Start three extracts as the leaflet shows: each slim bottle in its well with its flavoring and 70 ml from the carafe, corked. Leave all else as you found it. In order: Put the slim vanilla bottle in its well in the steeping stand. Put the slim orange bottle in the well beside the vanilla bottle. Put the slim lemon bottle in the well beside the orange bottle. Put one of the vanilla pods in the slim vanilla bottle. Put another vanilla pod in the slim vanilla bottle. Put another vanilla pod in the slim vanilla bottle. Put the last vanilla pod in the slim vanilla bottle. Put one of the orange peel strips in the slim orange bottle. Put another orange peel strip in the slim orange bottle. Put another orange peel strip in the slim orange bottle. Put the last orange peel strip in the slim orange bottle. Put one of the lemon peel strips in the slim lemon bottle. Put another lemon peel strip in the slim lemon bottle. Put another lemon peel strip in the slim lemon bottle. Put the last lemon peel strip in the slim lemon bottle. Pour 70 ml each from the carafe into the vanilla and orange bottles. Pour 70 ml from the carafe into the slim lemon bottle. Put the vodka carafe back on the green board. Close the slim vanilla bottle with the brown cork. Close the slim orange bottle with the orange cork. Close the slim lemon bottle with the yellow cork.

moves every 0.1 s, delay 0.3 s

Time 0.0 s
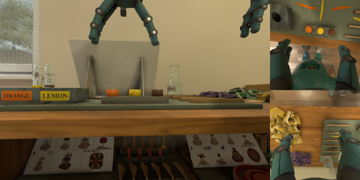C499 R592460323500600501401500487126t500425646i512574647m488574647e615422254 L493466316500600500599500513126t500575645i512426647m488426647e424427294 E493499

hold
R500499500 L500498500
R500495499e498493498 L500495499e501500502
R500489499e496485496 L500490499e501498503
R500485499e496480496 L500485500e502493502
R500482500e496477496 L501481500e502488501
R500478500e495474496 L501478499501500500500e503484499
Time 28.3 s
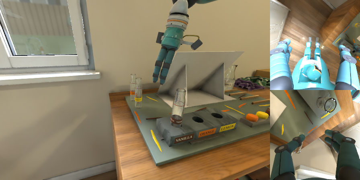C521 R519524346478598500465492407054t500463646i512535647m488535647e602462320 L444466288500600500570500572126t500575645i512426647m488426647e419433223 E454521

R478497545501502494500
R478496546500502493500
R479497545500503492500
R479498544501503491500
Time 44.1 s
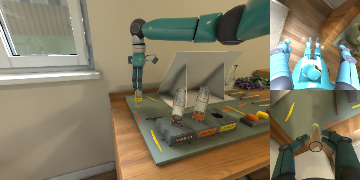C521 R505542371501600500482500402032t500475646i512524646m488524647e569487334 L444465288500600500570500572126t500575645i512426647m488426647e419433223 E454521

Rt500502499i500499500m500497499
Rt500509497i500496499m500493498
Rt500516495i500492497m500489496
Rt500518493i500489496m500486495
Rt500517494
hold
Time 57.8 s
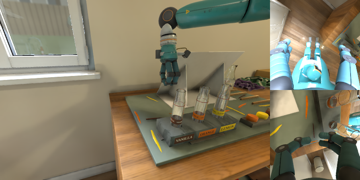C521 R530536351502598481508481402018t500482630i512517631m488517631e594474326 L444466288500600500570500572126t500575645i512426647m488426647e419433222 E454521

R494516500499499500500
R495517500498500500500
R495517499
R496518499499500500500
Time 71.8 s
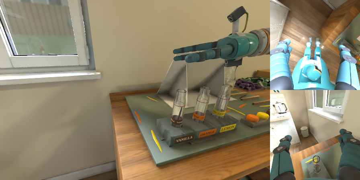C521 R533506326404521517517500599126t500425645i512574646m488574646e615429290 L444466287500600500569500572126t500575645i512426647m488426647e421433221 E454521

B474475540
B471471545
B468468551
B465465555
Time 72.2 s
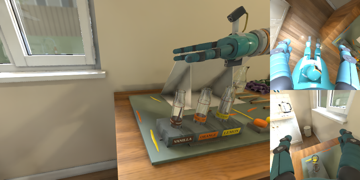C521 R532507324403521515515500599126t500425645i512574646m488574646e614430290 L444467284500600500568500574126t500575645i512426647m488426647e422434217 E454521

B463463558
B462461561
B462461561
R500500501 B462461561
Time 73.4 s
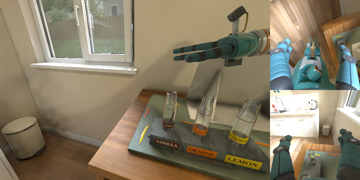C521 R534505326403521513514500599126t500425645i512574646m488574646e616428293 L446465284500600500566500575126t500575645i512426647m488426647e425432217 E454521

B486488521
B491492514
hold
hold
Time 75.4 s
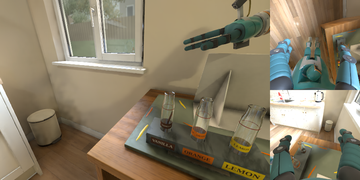C520 R553495345409539514512492599126t500425645i512574646m488574646e610419285 L444464287500600500569500573126t500575645i512426647m488426647e421432221 E454521

R537495534503497489500
R538499533503496488500
R539505530503496487500
R539510527504496486500
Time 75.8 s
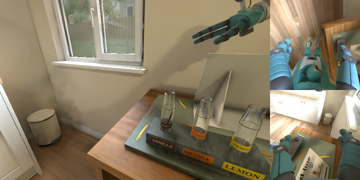C520 R569492360416553512505486599126t500425645i512574646m488574646e607419290 L444464287500600500569500573126t500575645i512426647m488426647e421432221 E454521

R539516524504496486500
R538522521504496485500
R537528518504497484500
R535532515504497484500
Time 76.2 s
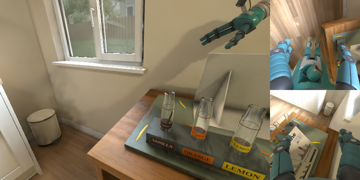C520 R584496370427567510496482598126t500425645i512574646m488574646e606427300 L444464287500600500569500573126t500575645i512426647m488426647e421432221 E454521

R533534512503496484500
R531537510502495483500
R530538508502495483500
R528539507502496483500
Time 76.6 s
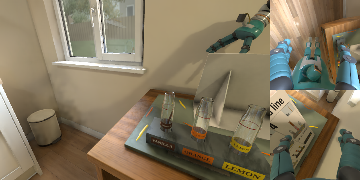C520 R600509377444582509485479597126t500425645i512574646m488574646e607435307 L444464287500600500569500573126t500575645i512426647m488426647e421432221 E454521

R527540507502496482500
R526541506501495482500
R524540506501495483500
R522541506501495483500
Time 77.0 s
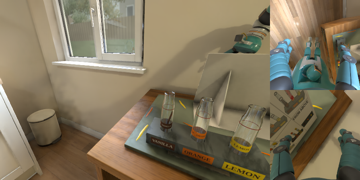C520 R614527380466594508473482595126t500425645i512574646m488574646e608444311 L444464287500600500569500573126t500575645i512426647m488426647e421432221 E454521

R519539505500496485500
R515534503500497488500
R510525502500498492500
R505515502500498496500
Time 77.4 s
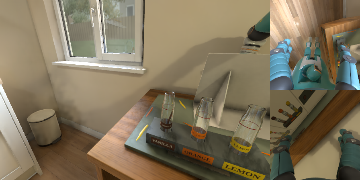C520 R624544382489599506463490592126t500425645i512574646m488574646e608454315 L444464287500600500569500573126t500575645i512426647m488426647e421432221 E454521

R501507501500499498500
hold
hold
hold
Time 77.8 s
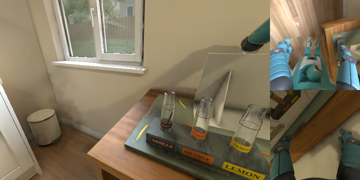C520 R627552383497600506459493591126t500425645i512574646m488574646e608460316 L444464287500600500569500573126t500575645i512426647m488426647e421432221 E454521

R502503500
R503507501
R503513501501501500500
R502516501
R502517500
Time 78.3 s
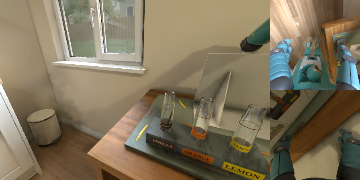C520 R627553383497600506459493591126t500425645i512574646m488574646e608461317 L444464287500600500569500573126t500575645i512426647m488426647e421432221 E454521

R501516501
R500511501
R500507500
hold
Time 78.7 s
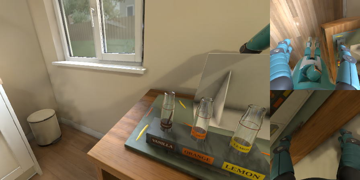C520 R628560384497600507460493591126t500425645i512574646m488574646e608467318 L444464287500600500569500573126t500575645i512426647m488426647e421432221 E454521

hold
R500500500
hold
hold
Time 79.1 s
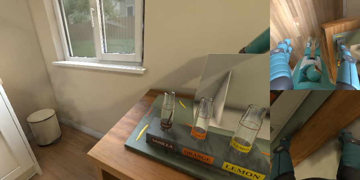C520 R628562384497600507460493591126t500425645i512574646m488574646e608468318 L444464287500600500569500573126t500575645i512426647m488426647e421432221 E454521

R500501500
R500502500
R500502500
R500502500
hold
Rt500500501
hold
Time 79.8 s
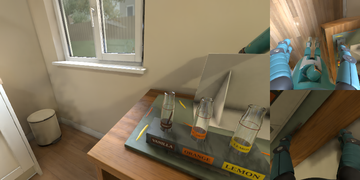C520 R628563384497600507460493591126t500425645i512574646m488574646e608469318 L444464287500600500569500573126t500575645i512426647m488426647e421432221 E454521

R500502500
R497502502
R493502503t500501500
R488502505
R484502508
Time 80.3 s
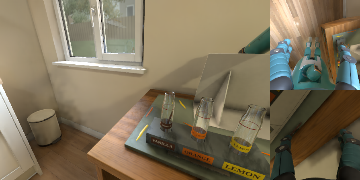C520 R628563384498600506460493591126t500424646i512574646m488574646e608469318 L444464287500600500569500573126t500575645i512426647m488426647e421432221 E454521

R483502509
R482501508t500503500
R482502508t500503501
R483502508
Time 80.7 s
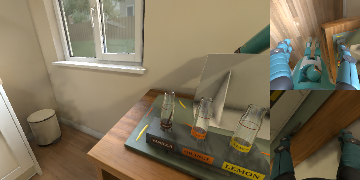C520 R623563386497600506460493591126t500423645i512574646m488574646e606470319 L444464287500600500569500573126t500575645i512426647m488426647e421432221 E454521

R483502508
R483501508t500503501
R483502508
R483502508501500500500t500503501
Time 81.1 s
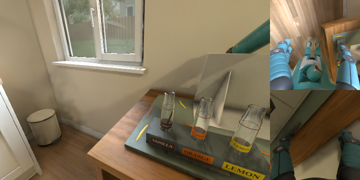C520 R616563390497600506460493591126t500424645i512574646m488574646e604471321 L444464287500600500569500573126t500575645i512426647m488426647e421432221 E454521

R483502508
R483502508
R483502508
R483502508
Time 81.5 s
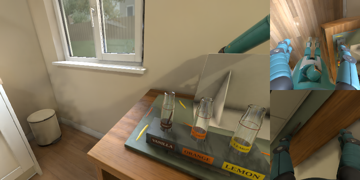C520 R608563393498600506460493591126t500425645i512574646m488574646e602472323 L444464287500600500569500573126t500575645i512426647m488426647e421432221 E454521

R482502509t500503502
R483502508
R483502508
R483502509
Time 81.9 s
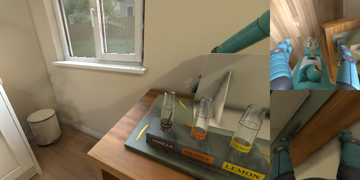C520 R601563396498600506460493591126t500425645i512574646m488574646e598474325 L444464287500600500569500573126t500575645i512426647m488426647e421432221 E454521

R483502509
R483502508t500504501
R483502508
R482502508
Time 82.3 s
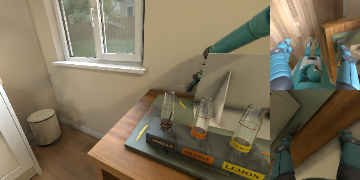C520 R594563399498600506460493591126t500424646i512574646m488574646e594477327 L444464287500600500569500573126t500575645i512426647m488426647e421432221 E454521

R483502508
R483502509
R483502509
R484502508t500502501
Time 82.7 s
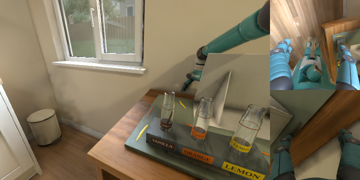C520 R587563402497600506460493591126t500425646i512574646m488574646e589479329 L444464287500600500569500573126t500575645i512426647m488426647e421432221 E454521

R486502507
R489502505
hold
hold
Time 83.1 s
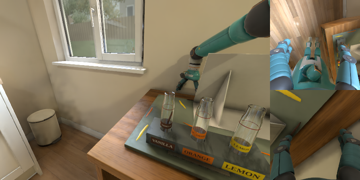C520 R579563406497600506460493591126t500425646i512574646m488574646e583482331 L444464287500600500569500573126t500575645i512426647m488426647e421432221 E454521

hold
R500498501500500500500
R499494501
R500489501
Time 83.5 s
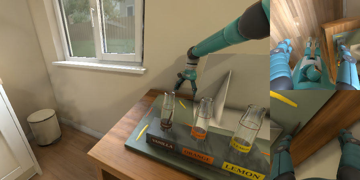C520 R578563406497600506460493591126t500425645i512574646m488574646e582482332 L444464287500600500569500573126t500575645i512426647m488426647e421432221 E454521

R501485501t500499499
R501486500501500501500t500498499
R500490500
R500495500
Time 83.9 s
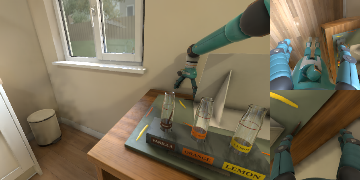C520 R578559406498600506460493591126t500427646i512574646m488574646e583479331 L444464287500600500569500573126t500575645i512426647m488426647e421431221 E454521

Rt500499500
hold
hold
R500500500500498499500t500509500i500491500m500491500
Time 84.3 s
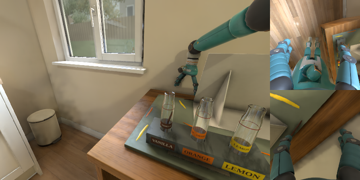C520 R578556407497600507460492591126t500425645i512574646m488574646e585477331 L444464287500600500569500573126t500575645i512426647m488426647e421432221 E454521

R500500500500496499500t500512500i500488500m500487500
R500500500500493500500t500511500i500489500m500488500
R500499499500490500500t500508500i500489500m500489500
R500499499500487499500t500507500i500489500m500488500
R500500498500485499500t500506500i500489500m500488500
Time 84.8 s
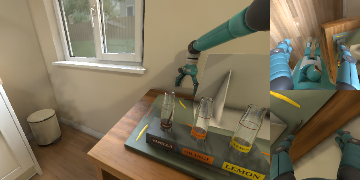C520 R578556407497600507454493589109t500436646i512563647m488562647e585477331 L444464287500600500569500573126t500575645i512426647m488426647e421431221 E454521

R499501498500484500500t500506499i500489499m500488499
R500501498499484500500t500507499i500489496m500488494
R499501497499484500500t500507500i500488492m500488489
R498502496500485500500t500508500i500486485m500487486
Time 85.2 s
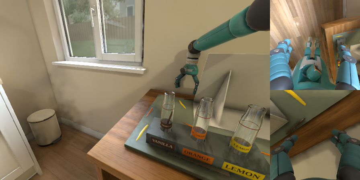C520 R578556406497600506436493577087t500444646i512549647m488548646e586477331 L444464287500600500569500573126t500575645i512426647m488426647e421432221 E454521

R500502496500485500500t500509497i500488488m500489490
R500502496500484501500t500510492i500490492m500490494
R499502496500484501500t500509489i500490498m500491498
R499503496499485501500t500512487i500488499m500489499
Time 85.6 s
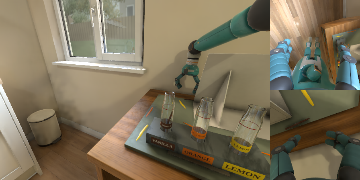C520 R578556404496600504420494560060t500454645i512532633m488531633e586477330 L444464287500600500569500573126t500575645i512426647m488426647e421432221 E454521

R498503496499485501500t500510491i500495500m500495500
R498503496500485501500t500508495i500495500m500495500
R499502496500485501500t500506499i500497500m500497500
R500502495500485500500t500505500i500497500
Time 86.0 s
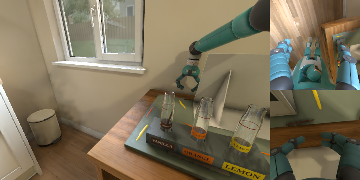C520 R577558402494600502408493539034t500469631i512520631m488520630e587477330 L444464287500600500569500573126t500575645i512426647m488426647e421432221 E454521

R499502495500484500500t500508500
R499502496500484501500
R499501497501485501500t500505500
R500501496501485501500t500500499i500499500m500499500
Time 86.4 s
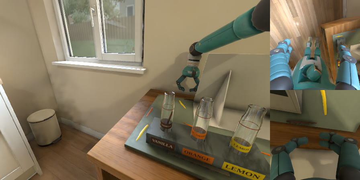C520 R576559400493600501402493517024t500476630i512517631m488517630e589477330 L444464287500600500569500573126t500575645i512426647m488426647e421432221 E454521

R500501496501484501500t500501499i500497499m500497499
R499501496500485500500i500499500m500499500
R499500497500485500500t500503499i500498499m500499499
R499499497501484500500t500502501i500501501m500502501
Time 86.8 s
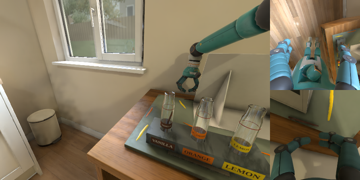C520 R576559399492600500401492493019t500480629i512516630m488516630e590477329 L444464287500600500569500573126t500575645i512426647m488426647e421432221 E454521

R500499497501484500500t500501501i500501500
R500499497501485500500
R500500497501485500500i500501500
R500499497501484500500
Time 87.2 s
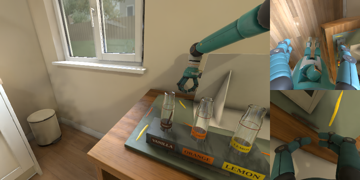C520 R576559397492600499405492470017t500482629i512516631m488517631e591476328 L444464287500600500569500573126t500575645i512426647m488426647e421432221 E454521

R501498497501484499500
R500498497501485499500
R500499497501485499500
R500499497501485499500
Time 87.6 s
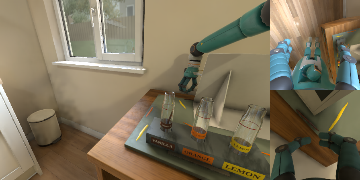C520 R576558396493600499415494448018t500482629i512517630m488517631e592475328 L444464287500600500569500573126t500575645i512426647m488426647e421432221 E454521

R500498498501484499500
R500498498501485499500
R500499497501485499500
R501499497501485499500
